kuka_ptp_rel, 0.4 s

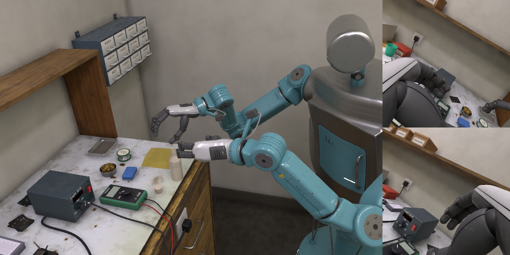R joints 62 25 -21 117 1 -86 46, 674 -246 198, 63 2 -77, 74 -32 60, 42, tips 15 18 124, 21 75 125, 4 76 125. L joints 80 12 -34 90 60 -57 73, 650 -52 270, -5 -95 -31, -100 6 -1, 64, tips 15 -7 125, 21 -86 126, 4 -86 125. Torso joints 155. Camera 962 690 772, -33 -81 -49, -90 42 -9

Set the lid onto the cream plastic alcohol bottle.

R: PTP_REL {A1 7.58, A2 -6.82, A3 -2.06, A4 -9.83, A5 -4.09, A6 -12.78, A7 3.85}
R: GRIP(42.3)
L: PTP_REL {A1 3.27, A2 0.05, A3 -4.08, A4 -5.16, A5 4.11, A6 2.32, A7 -2.59}
L: GRIP(64.1)
